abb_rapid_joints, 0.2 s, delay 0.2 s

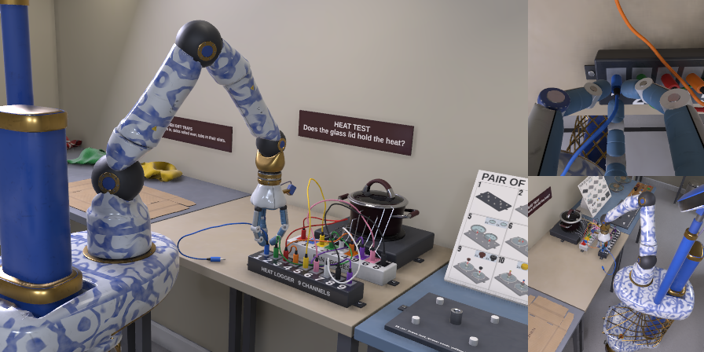R joints 67 26 39 123 -26 39 121, 368 -207 80, 0 0 -100, -66 -75 0, 13, tips 0 -14 146, 12 8 146, -13 7 147. Torso joints 561. Base. Camera -832 -868 590, 84 48 -24, 50 -87 4
MoveAbsJ [67.3,25.8,39.1,123.5,-25.9,39.1,120.8], vmax, fine, tool0;
g_MoveTo 13.0;
Set_thumb [0.0,-14.5,146.5];
Set_index [12.4,7.5,146.3];
Set_middle [-12.6,7.3,146.8];
Set_torso [561.2];
Set_base [0.0,0.0,0.0];

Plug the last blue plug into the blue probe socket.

MoveAbsJ [71.6,22.6,43.9,122.2,-22.9,43.6,118.4], vmax, fine, tool0;
g_MoveTo 12.9;
Set_thumb [0.0,-13.9,146.3];
Set_index [12.6,7.5,146.3];
Set_middle [-12.6,6.7,146.4];
Set_base [0.0,-0.2,0.0];
